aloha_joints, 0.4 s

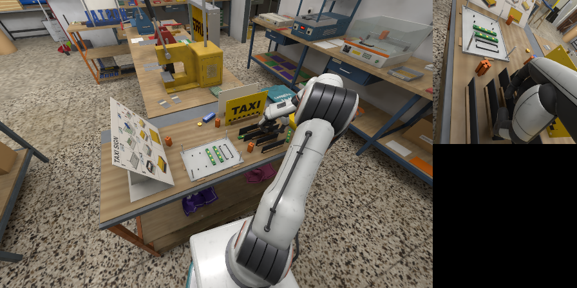R joints 46 38 78 6 95 -149, 544 -331 83, 0 -1 -100, 46 89 -1, 11, tips 24 44 154, 25 90 157, 9 62 105, -14 57 93, -31 55 84. Torso joints 507. Base. Head -17 48. Camera 17 132 712, 63 -19 -75, -29 -96 0
[0.801, 0.664, 1.363, 0.110, 1.656, -2.597, 0.08, 0.024, 0.044, 0.154, 0.025, 0.090, 0.157, 0.009, 0.062, 0.105, -0.014, 0.057, 0.093, -0.031, 0.055, 0.084, 0.507, 0.000, 0.000, 0.000, -0.294, 0.846]

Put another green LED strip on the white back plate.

[0.910, 0.844, 1.075, 0.092, 1.739, -2.531, 0.07, 0.024, 0.043, 0.155, 0.024, 0.090, 0.156, 0.009, 0.061, 0.105, -0.014, 0.058, 0.093, -0.030, 0.055, 0.084, 0.507, 0.000, 0.000, 0.000, -0.294, 0.846]
